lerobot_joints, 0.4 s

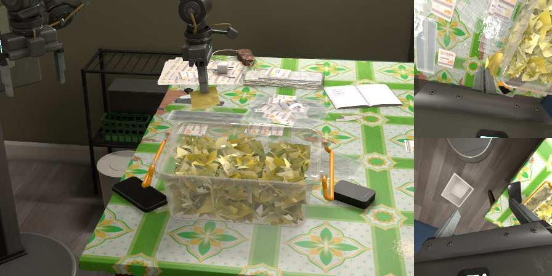R joints 149 -11 -131 94 -29 54 -156, 456 35 308, 0 0 -100, 0 100 0, 110. L joints -30 136 14 109 -49 23 6, 487 470 195, 12 2 -99, 73 -68 7, 2. Torso joints 617. Camera 1814 -474 890, -72 52 -46, 59 81 -2
{"right_j1.pos": 149.0, "right_j2.pos": -10.7, "right_j3.pos": -130.7, "right_j4.pos": 94.0, "right_j5.pos": -29.2, "right_j6.pos": 53.9, "right_j7.pos": -156.4, "right_grip.pos": 100, "left_j1.pos": -30.3, "left_j2.pos": 136.0, "left_j3.pos": 14.4, "left_j4.pos": 108.9, "left_j5.pos": -49.3, "left_j6.pos": 22.8, "left_j7.pos": 6.3, "left_grip.pos": 1, "t1.pos": 616.8}

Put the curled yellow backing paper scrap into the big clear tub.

{"right_j1.pos": 149.0, "right_j2.pos": -10.7, "right_j3.pos": -130.7, "right_j4.pos": 94.0, "right_j5.pos": -29.2, "right_j6.pos": 53.9, "right_j7.pos": -156.4, "right_grip.pos": 100, "left_j1.pos": -44.9, "left_j2.pos": 140.6, "left_j3.pos": 33.4, "left_j4.pos": 98.6, "left_j5.pos": -55.6, "left_j6.pos": 20.3, "left_j7.pos": 9.6, "left_grip.pos": 0, "t1.pos": 617.0}
